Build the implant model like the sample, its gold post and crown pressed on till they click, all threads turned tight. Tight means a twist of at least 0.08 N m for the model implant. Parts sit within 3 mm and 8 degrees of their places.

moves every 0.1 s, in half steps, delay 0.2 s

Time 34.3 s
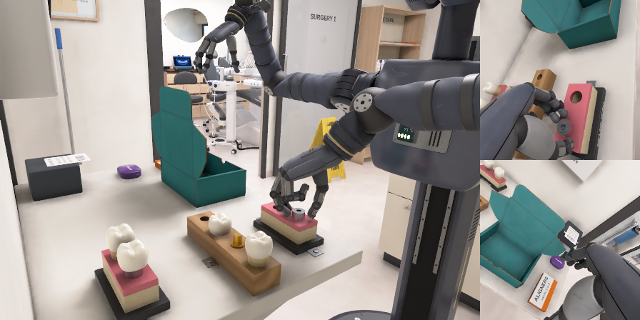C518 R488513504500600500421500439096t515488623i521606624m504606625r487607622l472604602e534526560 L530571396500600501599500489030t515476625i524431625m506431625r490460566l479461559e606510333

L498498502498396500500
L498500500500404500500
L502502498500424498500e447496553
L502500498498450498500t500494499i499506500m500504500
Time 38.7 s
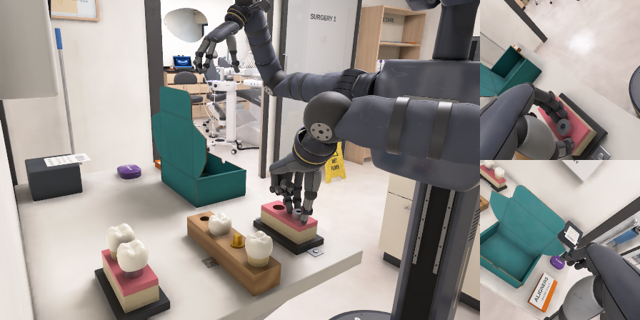C518 R488513504500600500421500439096t515488623i521606624m504606625r487607622l472604602e534527559 L530572396500600500542500409030t515476624i524431625m507431625r490459564l478460557e606520332

L502498500500430500500
L502500500500432500500r500500501e504452509
L500500500500428500500e495496503
L500500500500424500500e485520503
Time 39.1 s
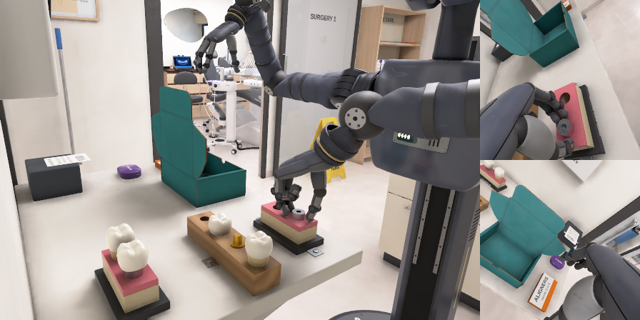C518 R488513504500600500421500439096t515488623i521606624m504606625r487607622l472604602e535526560 L530572396500600500580500441030t515476624i524431625m507431626r490459565l479461559e609508331

L498500500502420500500
L498500500500410500500
L500498500500400500500
L500498502500394500500e430482558
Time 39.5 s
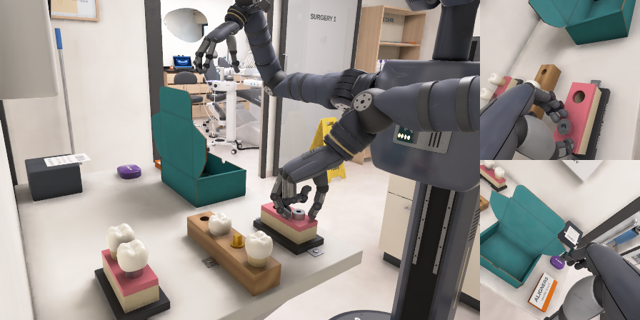C518 R488513504500600500421500439096t515488623i521606624m504606625r487607622l472604602e534526560 L530572396500600501600500500030t515476624i524431625m507431626r490459566l479461560e604508335

L500500500500398500500
L500500500498418500500
L502500500498442498500t500494500i500505500m500506500
L502500498500468498500
